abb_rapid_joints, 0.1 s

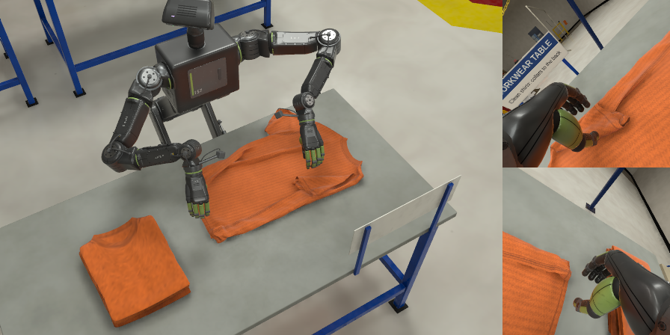R joints 62 48 -53 109 43 -95 63, 528 -250 112, -3 1 -100, 95 -30 -3, 43, tips 15 18 124, 21 75 125, 4 75 125, -13 76 122, -28 78 109. L joints 103 56 -112 115 -132 44 -118, 535 185 113, 21 -7 -98, -93 31 -22, 46, tips 15 -16 124, 21 -78 125, 4 -77 125, -13 -78 122, -28 -80 109. Torso joints 354. Base. Camera 1631 -672 1721, -56 31 -77, 50 87 -1
T_ROB_R: MoveAbsJ [61.7,47.8,-53.0,108.8,43.3,-95.2,62.8], vmax, fine, tool0;
T_ROB_R: g_MoveTo 42.6;
T_ROB_R: Set_thumb [14.7,17.9,124.3];
T_ROB_R: Set_index [21.0,75.5,125.3];
T_ROB_R: Set_middle [3.5,75.5,125.5];
T_ROB_R: Set_ring [-12.5,76.0,122.0];
T_ROB_R: Set_little [-27.7,77.8,109.3];
T_ROB_L: MoveAbsJ [102.7,56.2,-111.6,114.6,-131.7,43.6,-118.0], vmax, fine, tool0;
T_ROB_L: g_MoveTo 46.3;
T_ROB_L: Set_thumb [14.5,-16.3,124.1];
T_ROB_L: Set_index [21.1,-77.7,125.3];
T_ROB_L: Set_middle [3.8,-77.5,125.4];
T_ROB_L: Set_ring [-12.7,-77.9,121.9];
T_ROB_L: Set_little [-27.6,-80.0,109.2];
Set_torso [354.1];
Set_base [0.0,0.0,0.0];

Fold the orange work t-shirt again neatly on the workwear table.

T_ROB_R: MoveAbsJ [61.4,45.1,-54.1,104.9,44.0,-93.4,59.7], vmax, fine, tool0;
T_ROB_R: g_MoveTo 43.0;
T_ROB_R: Set_thumb [14.9,18.5,124.4];
T_ROB_R: Set_index [20.9,75.6,125.3];
T_ROB_R: Set_middle [3.6,75.5,125.4];
T_ROB_R: Set_ring [-12.5,75.7,122.0];
T_ROB_R: Set_little [-27.6,77.6,109.3];
T_ROB_L: MoveAbsJ [98.6,51.9,-109.8,109.8,-137.7,46.6,-110.3], vmax, fine, tool0;
T_ROB_L: g_MoveTo 46.6;
T_ROB_L: Set_thumb [14.6,-16.5,124.1];
T_ROB_L: Set_index [21.1,-77.4,125.3];
T_ROB_L: Set_middle [3.8,-76.8,125.4];
T_ROB_L: Set_little [-27.6,-79.8,109.2];
Set_base [-0.1,0.1,0.0];
